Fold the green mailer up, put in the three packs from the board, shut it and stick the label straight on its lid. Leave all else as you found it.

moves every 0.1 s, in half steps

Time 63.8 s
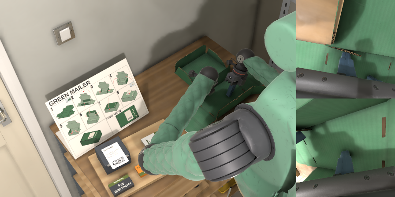C549 R577876580468591475572541556000e667830490 L546872578497595532578482559000e486815450

hold
hold
L506462484497500499500
L513426466497500497500
L519414450495502498500e479496492
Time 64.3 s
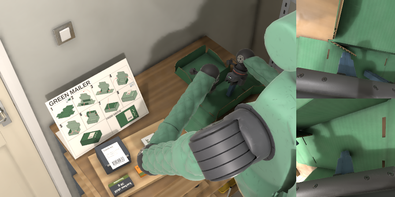C549 R577876580468591474572541556000e667830490 L547864575498595531578482560000e484815450

L519432436492502497500e482500489
L522450422489500496500e486506478
L526470407485500496500e492512468
L529488401483500497500e497516464
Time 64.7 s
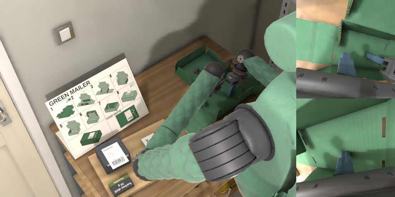C549 R577876580468591475572541556000e667830490 L552853560500597524578485560000e480816444

L535500398483500497500e504522461
L537506397483500497500e508524459
L538510399483500497500e509522461
L534526412485502496500
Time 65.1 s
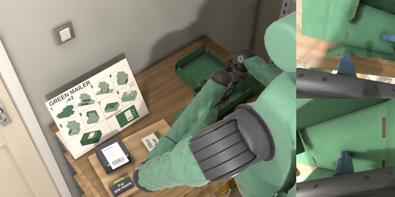C549 R577876580468591475572541556000e667830491 L559854539502599513578490562000e481821435

L530546431488500497500
L520570458493500499500
L506582480
L473554490
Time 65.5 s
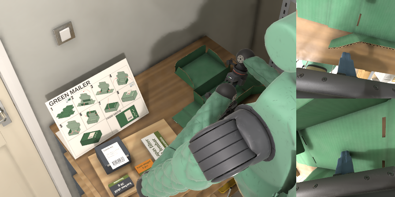C549 R577876580468591475572541556000e667830491 L563868529503600507578493562000e484825427

L447516494e464490484
L430492510
L433488526
L448490539
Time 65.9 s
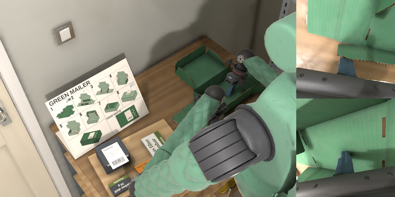C549 R577876580468591475572541556000e667830491 L551869532504600507578493562000e476822425

L463492548
L479494556
L493496561502500499500
L510498566505500496500e520488553
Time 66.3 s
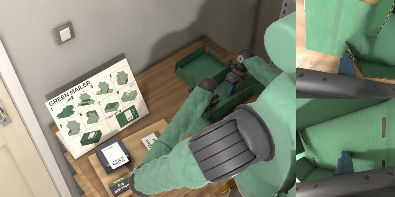C549 R577876580468591475572541556000e667830491 L546869543504600507578492562000e477820433

L524502562506500493500
L532504547506500493500
L538504535506500493500
L543506522506500495500
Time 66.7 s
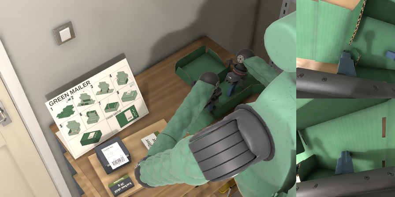C549 R577876580468591474572541556000e667830491 L552870554509599511578487561000e483820440

L547508511506500495500
L545506502505500496500
L538502496
L531502490
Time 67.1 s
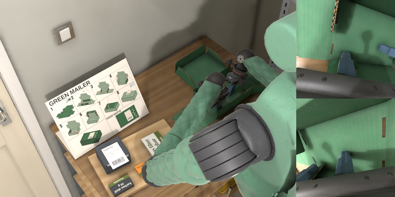C549 R577876580468591475572541556000e667830491 L561871556511598514577483561000e489821441

L523502487
L511500491
L505498496
hold
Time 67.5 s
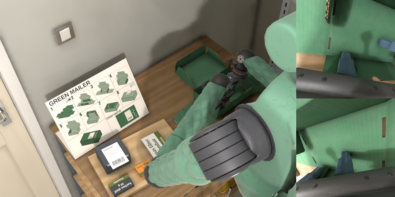C549 R577876580468591475572541556000e667830491 L565872554511598514577483561000e490822441

hold
hold
L487456506505500506500e485486516
L475418512508498512540e472476526
L459416508508498512540
